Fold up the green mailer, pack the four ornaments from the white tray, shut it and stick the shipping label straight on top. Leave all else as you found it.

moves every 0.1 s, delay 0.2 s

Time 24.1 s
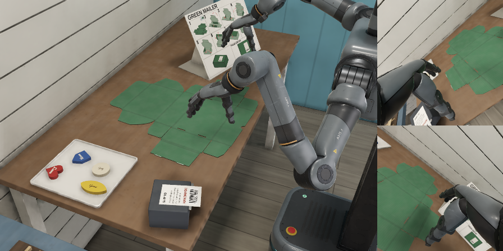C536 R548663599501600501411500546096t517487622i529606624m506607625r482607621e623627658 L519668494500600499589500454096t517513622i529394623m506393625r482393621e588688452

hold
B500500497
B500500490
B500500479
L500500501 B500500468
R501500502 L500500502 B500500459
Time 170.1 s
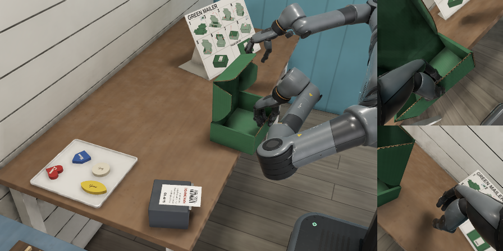C536 R570685616495600501403495523031t517523623i526570624m506571625r485571621e685640631 L572710540513599490580484442000t517460623i524446623m506447624r487450621e557667443

hold
L500501498
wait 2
L499501499
hold
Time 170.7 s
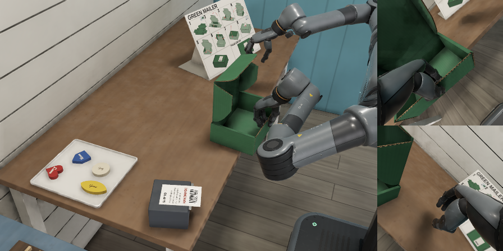C536 R570685616495600501403495523031t517523623i526570624m506571625r485571621e685640631 L572710539513599490580484443000t517460623i524446623m506447624r487450621e557667443

hold
L500502499
hold
hold
R500499501 L491498505503500504500
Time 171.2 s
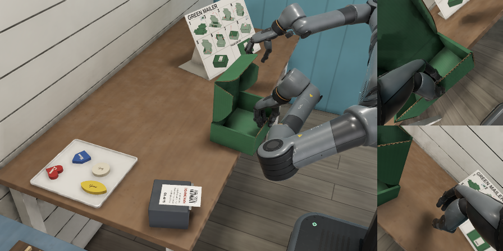C536 R570685616495600501403495523031t517523623i526570624m506571625r485571621e685640631 L572710539513599491580484442000t517460623i524446623m506447624r487450621e557667442

R500498503 L483494511507499509500
R500497504 L480493515509499512500
R500497504 L480492517509499513500
R500497505 L479491517509499514500
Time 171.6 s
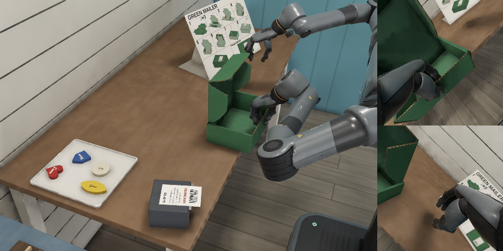C536 R570684617495600501403495523031t517523623i526570624m506571625r485571621e686640631 L567708542504600497582495442000t517459623i524445624m506448624r487451621e557668442

R501496506 L479491516509500514500e498497503
R501496506 L479492516509500513500t506466480i498522488
R501496506 L480491515509499513500
R501496506 L482488514509500512500
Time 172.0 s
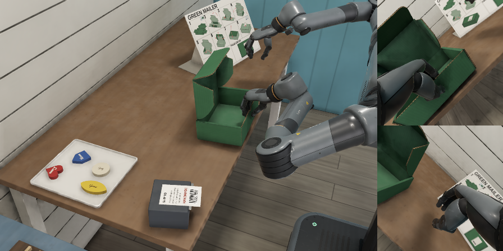C536 R571683619495600501403495523031t517523623i526570624m506571625r485571621e686638631 L557705550484598510581519444000t517458622i524444624m506447624r487451621e557667444

R501496506 L484483513508500511500
R500496505 L489474508505499507500t505467482i498524488m500513493
R500497504 L495467503503500503500e496488503
R501497504 L499464501e494482501
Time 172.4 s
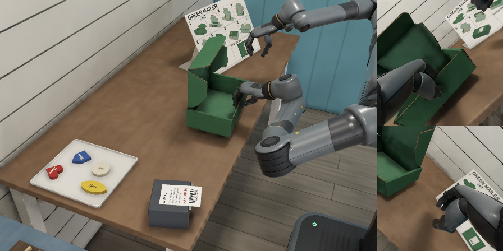C536 R571681622495600501403495523031t517523623i526570624m506571625r485571621e687636630 L549698557468592521576538448000t517458622i524443624m506447624r487451621e557668446

R501497503 L500464500
R501498502 L500468500500500501500
R500498502 L500474500
L500484500
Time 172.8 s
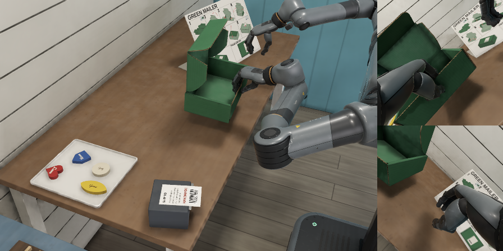C536 R571680623495600501403495523031t517523623i526570624m506571625r485571621e687635630 L548683557467592523576540449000t517458622i524443624m506447625r487451621e554662447

hold
hold
hold
B500500503
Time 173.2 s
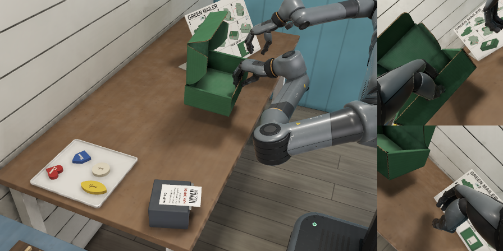C536 R571680624495600501403495523031t517523623i526570624m506571625r485571621e687635630 L548678557467592523576540448000t517458622i524443624m506447625r487451621e554659448

B500500512
B500500527
L500500498 B500500541
R499499498500499500500 B500500553
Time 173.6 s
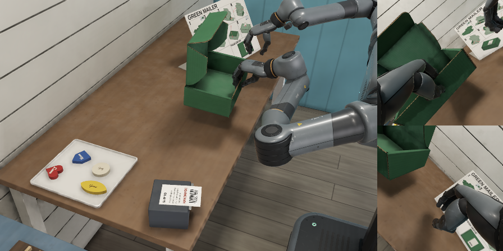C536 R569680622495600501402495521031t517523623i526570624m506571625r485571621e686635630 L547678555466591522577540450000t517458622i524443624m506447625r487451621e554659447

R499499498 Lt504468482i498525487m500513492 B500500561
L500499499 B500500568
R500500500 B500500573
B500500575
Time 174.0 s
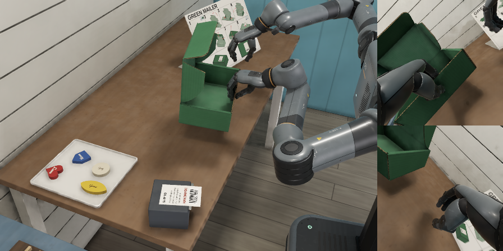C536 R550680604495600500400495504031t517523623i526570624m506571625r485571621e667635632 L540678534463591516584540463000t517458622i524443624m506447624r487451621e564659431

R500500499 B500500575
B500500572
B500500567
B500500559
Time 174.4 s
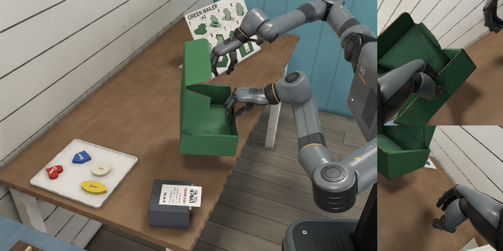C536 R530680575495600499402495482031t517523623i526570624m506571625r485571621e637636629 L536678505460592507590540483000t517458622i524443624m506447624r487451621e582659410

B500500549
B501500538
B501500524
R500500502 L500500502 B500500511
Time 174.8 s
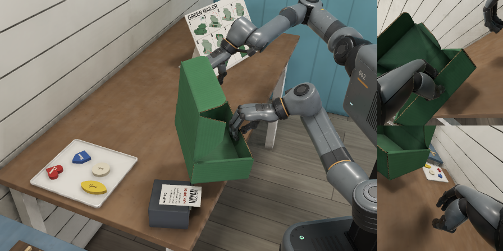C536 R519680551495600498406495465031t517523623i526570624m506571625r485571621e615636621 L537678483460591501591540499000t517458622i524443624m506447624r487451621e600659396

R501500503
hold
hold
hold
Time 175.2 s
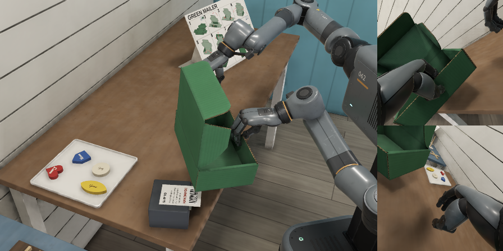C536 R518680547495600498408495462031t517523623i526570624m506571625r485571621e609635619 L538678479460591499591540502000t517458622i524443624m506447624r487451621e605659393

Lt504469483m500514492
B505500500
B515500500
B527500499
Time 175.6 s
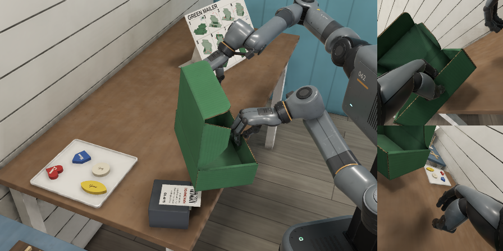C536 R518680547495600498408495462031t517523623i526570624m506571625r485571621e610635619 L538678479460591499591540501000t517458622i524443624m506447624r487451621e605659393

B539500499
B549500499
B556500498
B560500497
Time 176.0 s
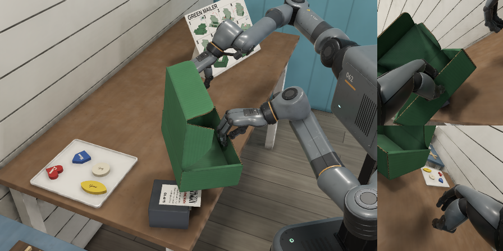C536 R505680545495600498407495463031t517523623i526570624m506571625r485571621e600635617 L525678477459591499591541501000t517458622i524443624m506447624r487451621e594659391

B562500497
B563500497
B561500497
B556500497
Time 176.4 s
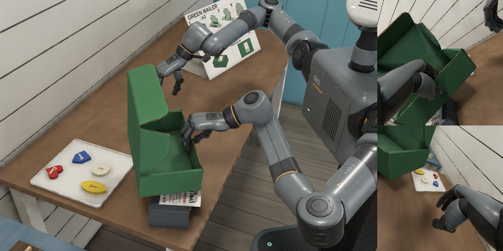C536 R479680541495600498407495463031t517523623i526570624m506571625r485571621e575635612 L498678473460591500591540500000t517458622i524443624m506447624r487451621e568659386

B547500497
B537500498
Lt503470484i498526487 B526500499
B514500500
